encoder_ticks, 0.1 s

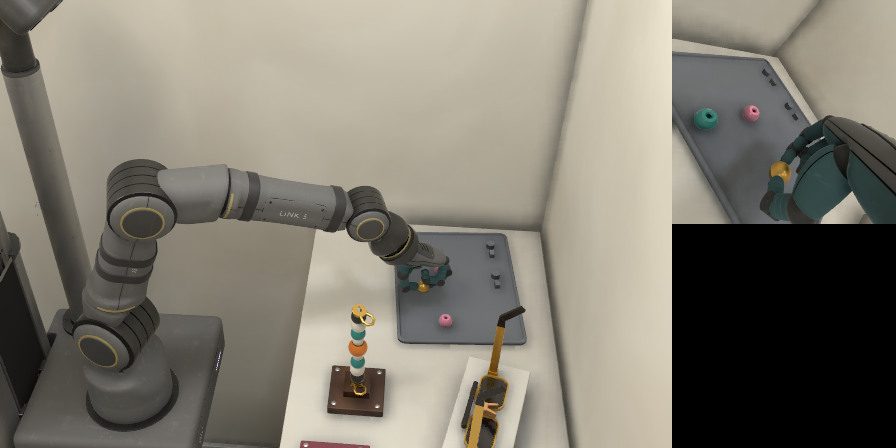R joints 16 10 31 101 -3 33 -3, 524 125 853, 0 0 -100, 95 32 0, 8, tips 15 24 90, 15 53 92, 6 37 55. Torso joints 343. Base. Camera 455 -868 1824, -6 76 -65, 100 7 0
2225,2163,2396,3201,2009,2426,2009,8,15,24,90,15,53,92,6,37,55,343,0,0,2048

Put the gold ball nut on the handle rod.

2225,2161,2396,3195,2010,2434,2009,0,15,28,89,16,49,90,6,37,54,343,0,0,2048
